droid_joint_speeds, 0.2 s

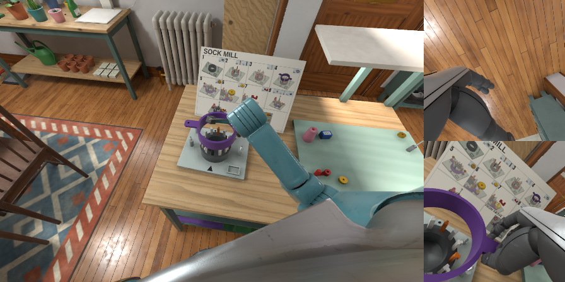R joints 15 15 -20 122 -17 -105 59, 444 -258 945, 8 0 -100, 71 -70 5, 6, tips 16 34 124, 24 70 125, 6 40 110. L joints -44 15 -2 65 2 -54 1, -259 381 640, -95 20 -25, -27 -9 96, 96, tips 15 12 123, 21 -106 124, 4 -106 125. Torso joints 380. Base. Head -21 54. Camera 113 -26 1426, 55 -21 -81, -36 -93 0

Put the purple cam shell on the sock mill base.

[-0.15, -0.02, -0.05, -0.15, -0.07, 0.25, 0.13, 1.00, 0.000, 0.000, 0.000, 0.000, 0.000, 0.000, 0.000, 0.000, 0.000, 0.00, 0.00, 0.00, 0.00, 0.00, 0.00, 0.00, 0.00, 0.000, 0.000, 0.000, 0.000, 0.000, 0.000, 0.000, 0.000, 0.000, 0.000, 0.000, 0.000, 0.00, 0.00, 0.00]
